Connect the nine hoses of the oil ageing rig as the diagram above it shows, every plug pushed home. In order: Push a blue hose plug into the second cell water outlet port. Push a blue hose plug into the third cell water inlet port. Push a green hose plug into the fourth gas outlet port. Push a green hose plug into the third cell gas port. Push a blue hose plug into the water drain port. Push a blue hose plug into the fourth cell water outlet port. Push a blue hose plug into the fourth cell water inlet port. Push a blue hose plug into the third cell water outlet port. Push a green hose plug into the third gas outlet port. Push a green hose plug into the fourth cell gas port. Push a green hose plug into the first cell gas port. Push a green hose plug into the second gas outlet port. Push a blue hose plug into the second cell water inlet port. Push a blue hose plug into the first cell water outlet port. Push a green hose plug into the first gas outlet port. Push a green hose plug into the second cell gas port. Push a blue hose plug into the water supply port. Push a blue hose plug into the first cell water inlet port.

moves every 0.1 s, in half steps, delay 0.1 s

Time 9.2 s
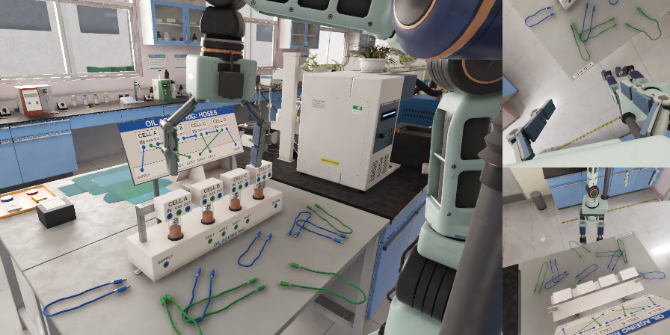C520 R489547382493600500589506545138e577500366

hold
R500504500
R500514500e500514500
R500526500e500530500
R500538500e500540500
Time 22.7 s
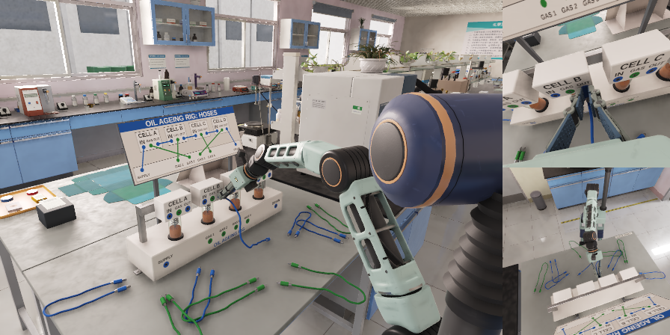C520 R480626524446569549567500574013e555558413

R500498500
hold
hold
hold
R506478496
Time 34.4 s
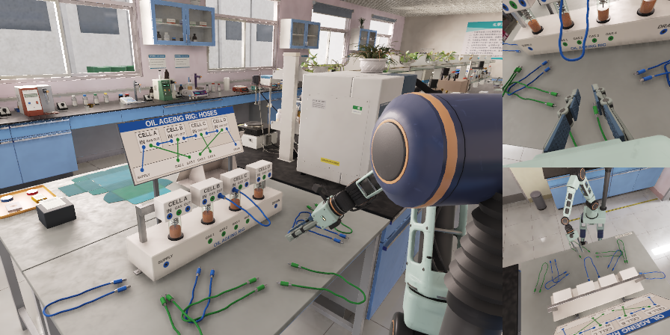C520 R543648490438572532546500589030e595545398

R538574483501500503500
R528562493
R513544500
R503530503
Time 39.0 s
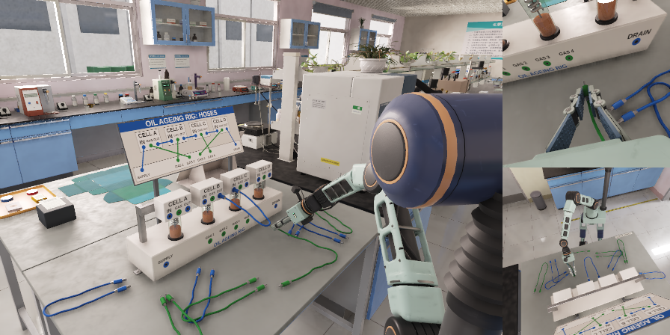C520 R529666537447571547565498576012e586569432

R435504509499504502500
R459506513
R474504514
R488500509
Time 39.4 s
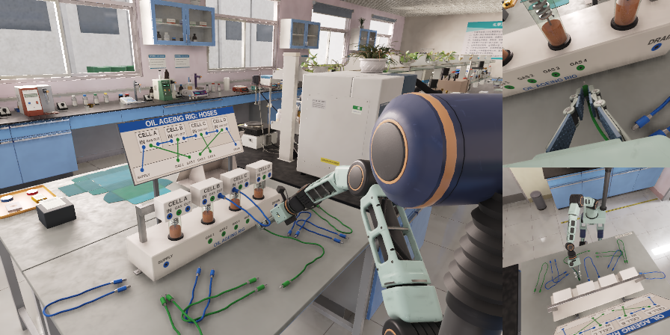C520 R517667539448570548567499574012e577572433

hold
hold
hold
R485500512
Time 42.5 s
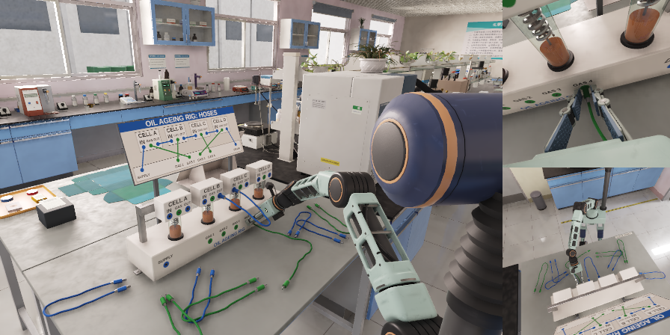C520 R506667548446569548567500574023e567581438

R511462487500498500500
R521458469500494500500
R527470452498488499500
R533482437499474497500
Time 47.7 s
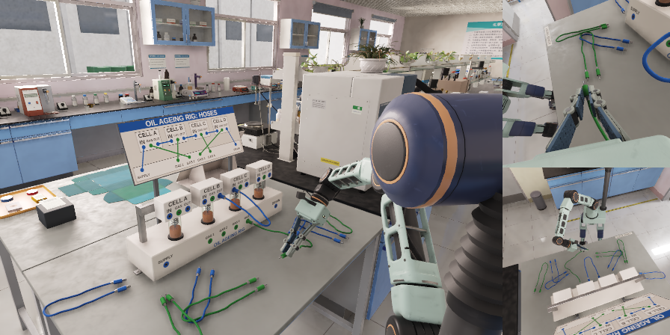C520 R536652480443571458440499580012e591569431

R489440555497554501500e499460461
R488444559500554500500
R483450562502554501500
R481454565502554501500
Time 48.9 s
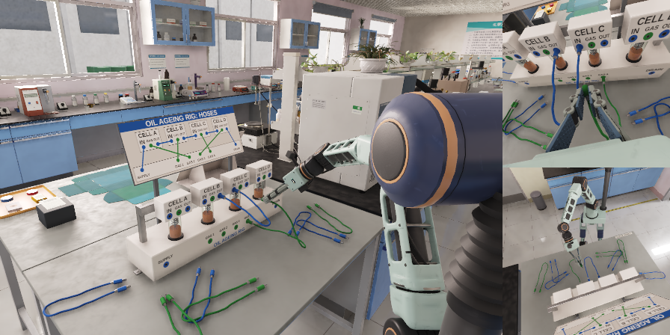C520 R520626523440570539554500584012e581552413

R452494559502530501500
R458498549503516499500
R467502533
R478504520500502500500
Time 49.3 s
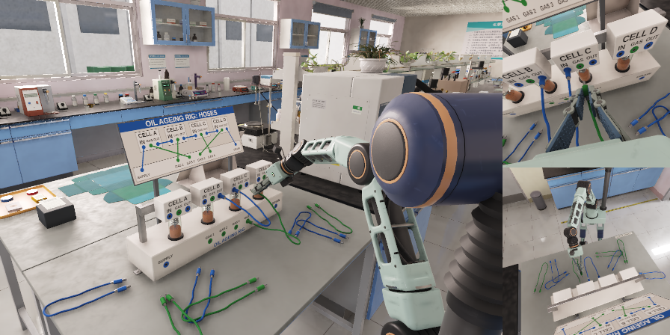C520 R511625535448570550569500572012e570556416

R488502509
R495500502
hold
R500500500
R497500501
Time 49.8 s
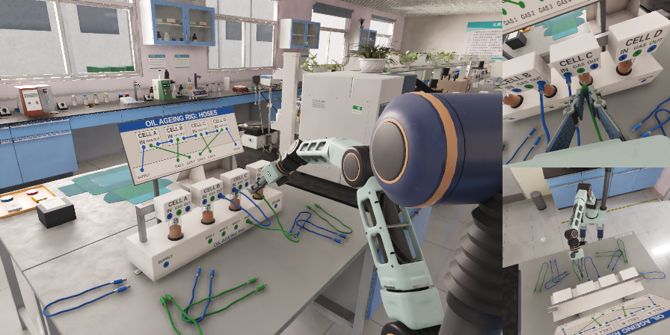C520 R508625536449570550570500572012e568558419

R485502514
R470504525499498497500
R466504530
R470502525
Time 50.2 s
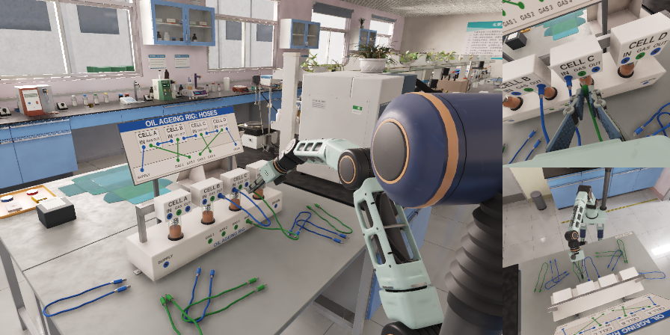C520 R505625539449570549569500572012e566561422

R478500522501502503500
R481500519503502503500
R474498519505500504500
R469496521507500505500
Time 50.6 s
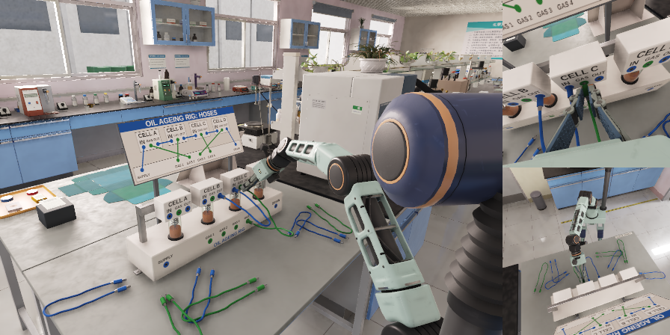C520 R500626544449570549570500572012e562566426

R466496524506500506500
R467500522506500506500
R469500521
R469500521
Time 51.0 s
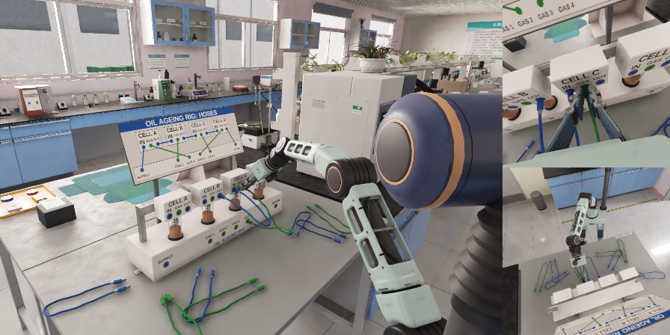C520 R499625545448570550569500572013e561569427

hold
R473500518
R487500508503502503500
R500502500502502501500
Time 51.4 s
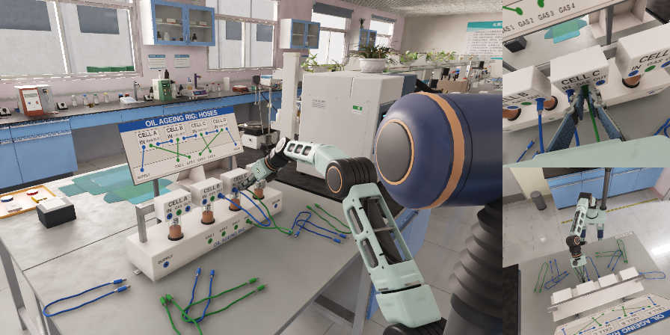C520 R499625545448570550569500572012e561568428

R501502496
R501502498
hold
hold
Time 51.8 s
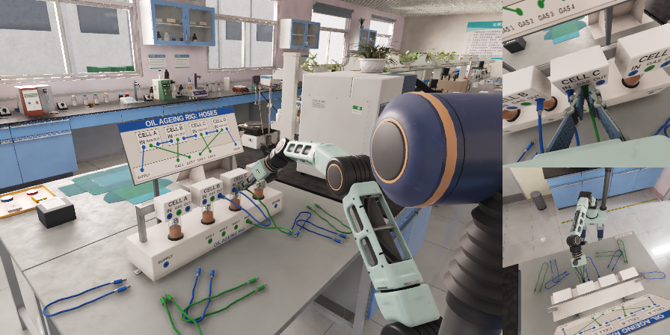C520 R499625545448569551570499572012e562566426

hold
R500500500498500499511
R500500500500500500500
hold
hold
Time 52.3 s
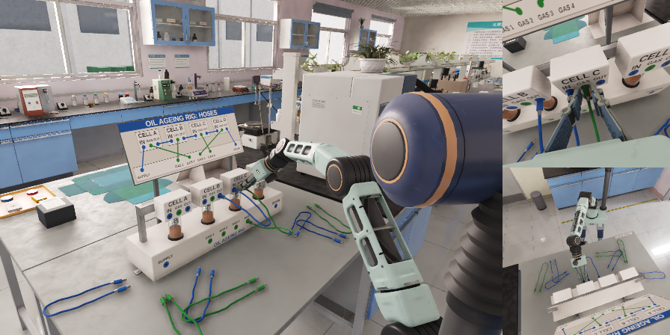C520 R499626545448569551570499572024e562567426

hold
hold
R503478497
R507458492
R510450491501496498500
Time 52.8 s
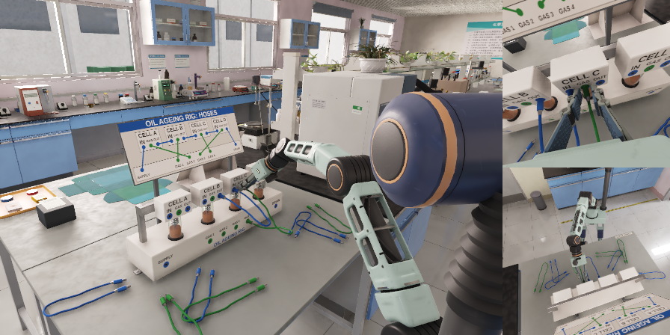C520 R499624545448569551570499572024e562566426

R512458491501492498500
R526476481500484500500
R541494468499476502506
R551512458498464499500
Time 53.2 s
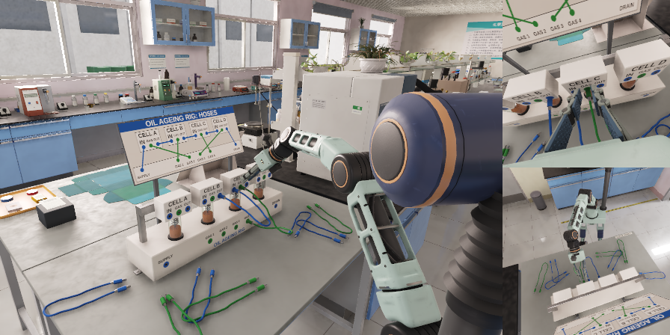C520 R504615541445569546563498578024e568562424

R553522453498452499500
R553528451498446499500
R554528449500446500500
R552528448500446500500
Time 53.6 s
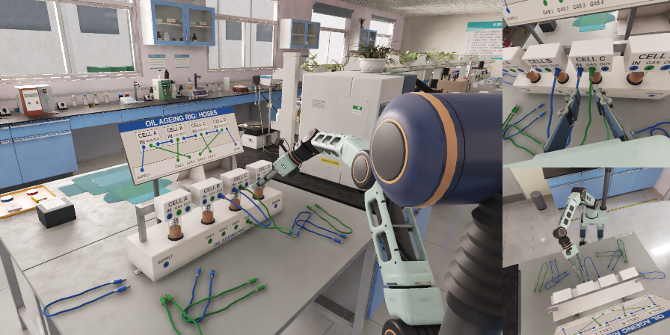C520 R514619532434570528537499593030e578564427

R550532448498446499500
R551536446498446499500
R550536443498446499500
R548534443498448499500
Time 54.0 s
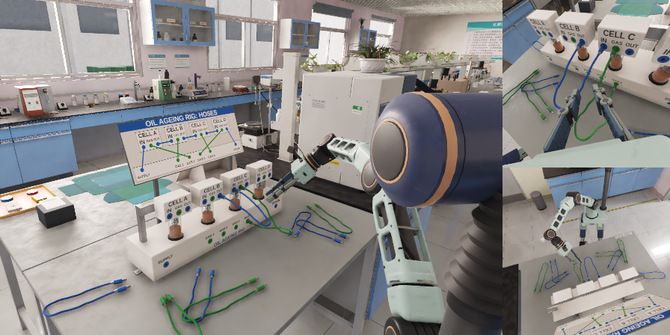C520 R525626520428570500499498600030e586571433

R546536442498448499500
R542536441499448497500
R540534440499454497500e494528517
R531530443498468499500e499498497
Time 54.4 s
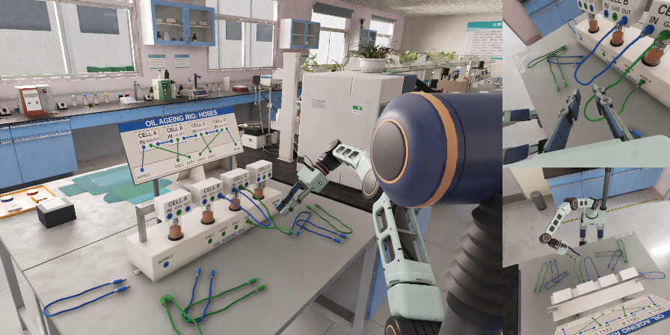C520 R535633508434570473461499592030e589580439

R522524448498482499500
R514518460499490497500
R507512473
R502506488
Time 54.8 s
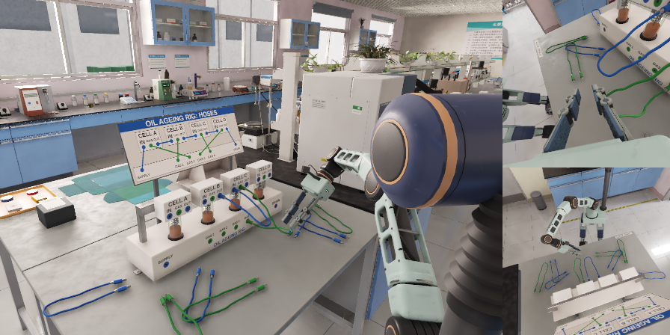C520 R540638497440570462446500584030e590577437

hold
R500500500500500500500
hold
hold
hold
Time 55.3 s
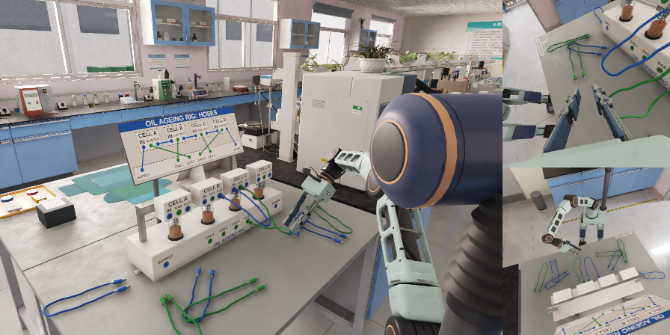C520 R540639495440570462446500584030e590575436

B504497500
B511492500
B519485500
B525480500
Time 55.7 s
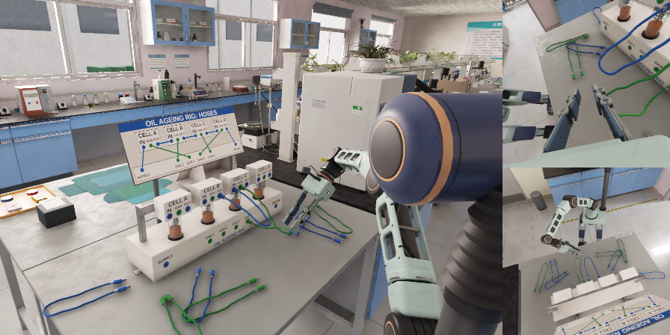C520 R541638499440570462446500584030e590575438

B531475500
R500502500 B537471500
B541468500
B544466500
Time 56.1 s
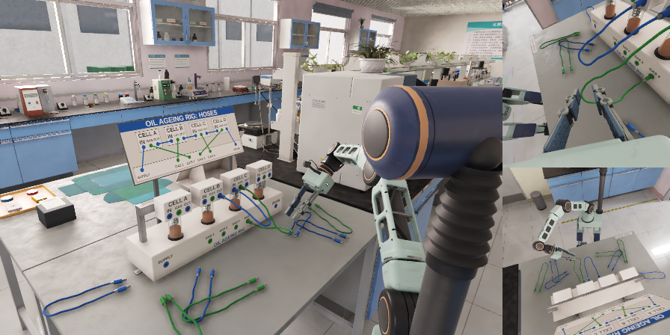C520 R545639517440570462446500584030e594575454

B545465500
B546464501
B544465501
B542467500
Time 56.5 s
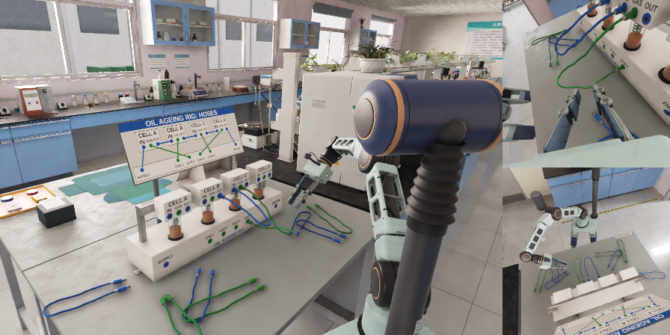C520 R549639541440570462446500584030e598575479

B538471500
B534474500
B528478500
B521484500
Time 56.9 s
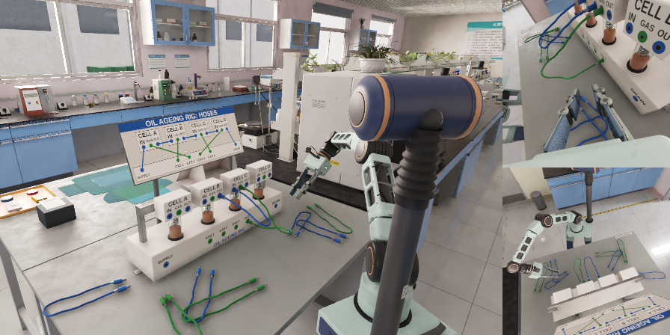C520 R553639562440570461446500584030e602575500

B513490500
B506495500
hold
hold
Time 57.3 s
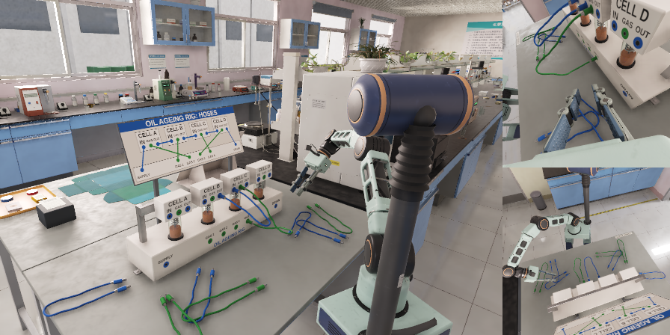C520 R554639568440570461446500584030e604575508

hold
hold
R498506482500498500500
R493514466500494500500
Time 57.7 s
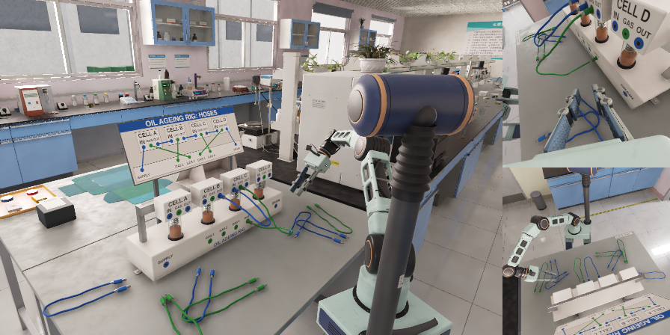C520 R554639567440570461446500584030e604575508

R491524459500480500500
R490538461500466500500
R488552466500454500500
R490558469501448498500
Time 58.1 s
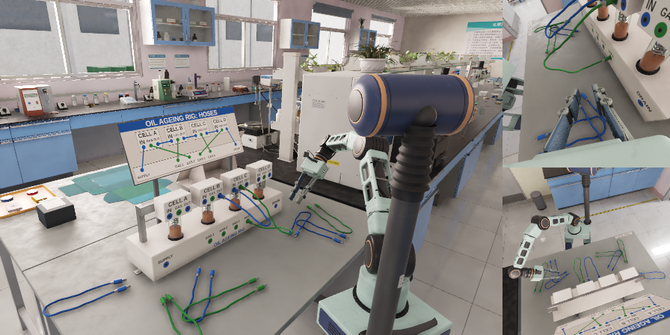C520 R552646558448570451431500573030e602574508

R492562474501448498500
R493562478500452500500
R493558483500462500500
R495550485500474500500
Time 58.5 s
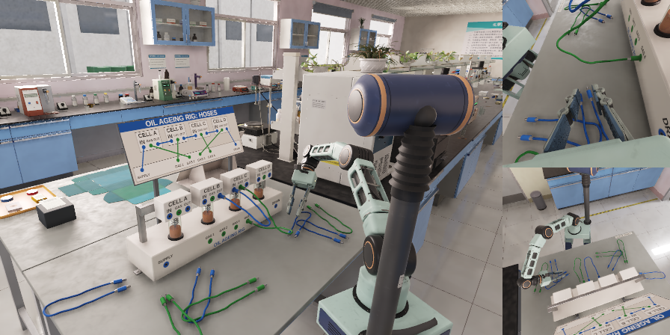C520 R550659553470570436409500542030e594586515

R496536488500486500500
R496524492
R499512497
hold
